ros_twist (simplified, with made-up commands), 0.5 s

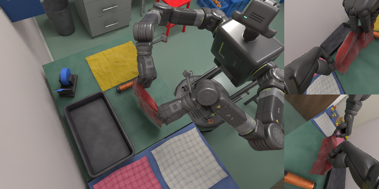R 654 -38 965, 29 0 -96, 2 100 0, 0, tips 17 46 122, 24 49 125, 6 54 127, -10 43 56, -22 42 51. L 653 128 941, 10 -2 -100, -98 18 -10, 0, tips 18 -36 125, 21 -50 126, 7 -45 124, -10 -43 56, -22 -42 51. Base. Camera 892 291 1644, -27 -37 -89, -87 48 7

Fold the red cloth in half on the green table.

right_twist: {linear: {x: -0.119, y: 0.009, z: -0.110}, angular: {x: 0.04, y: 0.30, z: -0.21}}
right_gripper: {position: 0.000}
right_thumb: {thumb_x: 0.000, thumb_y: 0.000, thumb_z: 0.000}
right_index: {index_x: 0.000, index_y: 0.000, index_z: 0.000}
right_middle: {middle_x: 0.000, middle_y: 0.000, middle_z: 0.000}
right_ring: {ring_x: 0.000, ring_y: 0.000, ring_z: 0.000}
right_little: {little_x: 0.000, little_y: 0.000, little_z: 0.000}
left_twist: {linear: {x: -0.120, y: 0.007, z: -0.068}, angular: {x: 0.02, y: 0.11, z: 0.00}}
left_gripper: {position: 0.000}
left_thumb: {thumb_x: 0.000, thumb_y: 0.000, thumb_z: 0.000}
left_index: {index_x: 0.000, index_y: 0.000, index_z: 0.000}
left_middle: {middle_x: 0.000, middle_y: 0.000, middle_z: 0.000}
left_ring: {ring_x: 0.000, ring_y: 0.000, ring_z: 0.000}
left_little: {little_x: 0.000, little_y: 0.000, little_z: 0.000}
cmd_vel: {linear: {x: 0.000, y: 0.000}, angular: {z: 0.000}}
